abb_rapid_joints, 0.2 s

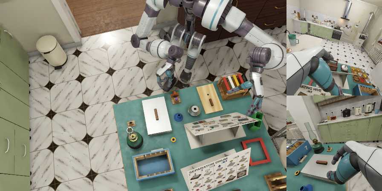R joints 31 17 -64 133 -22 -106 119, 471 91 192, 46 48 -74, 69 -72 -4, 9, tips 29 34 153, 30 82 155, 8 43 95. L joints -6 70 51 131 55 -89 99, 512 554 559, 65 -29 -70, -41 -91 0, 119, tips 21 14 152, 30 -130 154, 6 -130 154. Torso joints 557. Base. Camera 1100 423 1661, -30 -27 -92, -54 84 -7
T_ROB_R: MoveAbsJ [30.9,17.2,-64.1,133.1,-22.2,-106.0,118.8], vmax, fine, tool0;
T_ROB_R: g_MoveTo 8.6;
T_ROB_R: Set_thumb [29.3,33.7,153.3];
T_ROB_R: Set_index [29.9,82.2,154.6];
T_ROB_R: Set_middle [7.8,43.2,94.9];
T_ROB_L: MoveAbsJ [-5.9,69.6,51.1,131.3,55.1,-88.6,98.8], vmax, fine, tool0;
T_ROB_L: g_MoveTo 119.0;
T_ROB_L: Set_thumb [21.4,13.5,151.9];
T_ROB_L: Set_index [29.9,-129.6,153.6];
T_ROB_L: Set_middle [5.8,-130.1,154.5];
Set_torso [557.2];
Set_base [0.0,0.0,0.0];

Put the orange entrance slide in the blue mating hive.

T_ROB_R: MoveAbsJ [26.0,16.2,-67.9,132.0,-28.8,-106.5,117.2], vmax, fine, tool0;
T_ROB_R: g_MoveTo 8.0;
T_ROB_R: Set_thumb [29.4,33.3,153.7];
T_ROB_R: Set_index [29.9,82.8,154.7];
T_ROB_R: Set_middle [7.8,42.8,95.1];
T_ROB_L: MoveAbsJ [-5.9,69.4,51.1,131.3,55.0,-88.6,98.7], vmax, fine, tool0;
T_ROB_L: Set_middle [5.7,-130.0,154.5];
Set_base [0.1,-0.3,0.0];
